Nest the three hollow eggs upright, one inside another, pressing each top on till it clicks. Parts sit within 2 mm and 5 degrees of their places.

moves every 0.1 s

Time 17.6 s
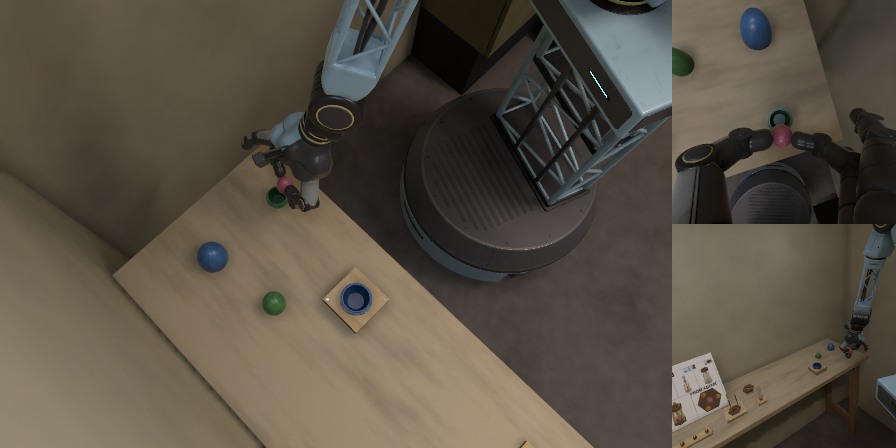C572 R479746350464592489455493589020t500474659i530594676m500518661r470594676e542574378

R490502494
R490509494
R493514496
R496515498
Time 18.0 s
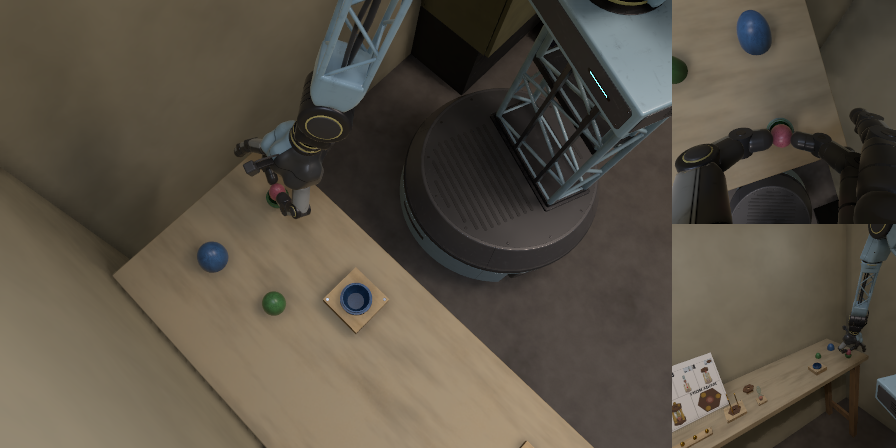C572 R475750347464593489455493589020t500474659i530594676m500518661r470594676e540578375

R499512499
R501509500
R500506500
R500503500
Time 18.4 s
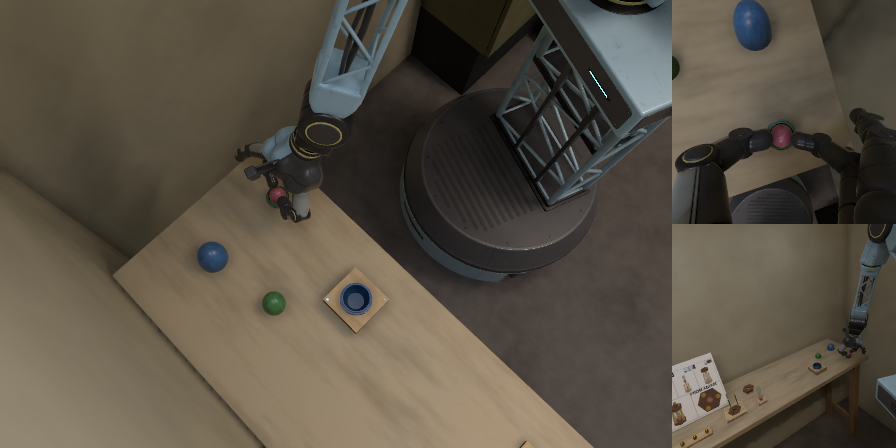C572 R475754347464592489455493589020t500474659i530594676m500518661r470594676e536581375

R500501500
hold
hold
R500501500t500503498m500496498
Rt500499500m500499500
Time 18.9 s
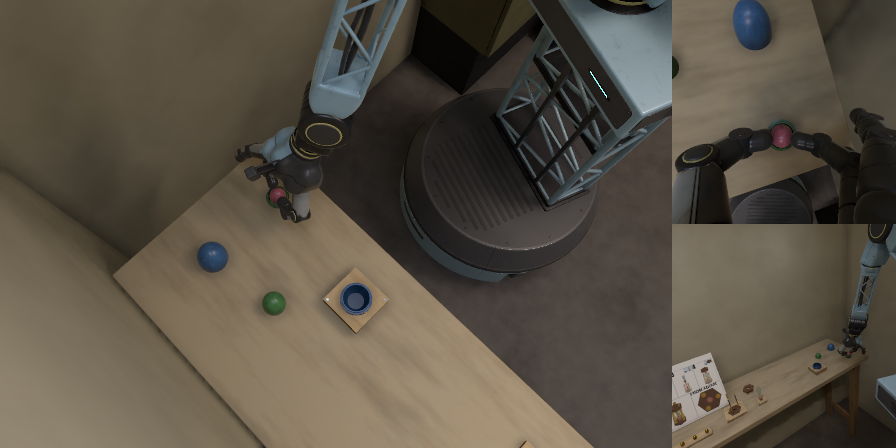C572 R475754347464592489455493589020t500474659i530594676m500518661r470594676e536581376

Rm500501500
Rt500499500
Rt500498500m500502500
R500499500m500502500
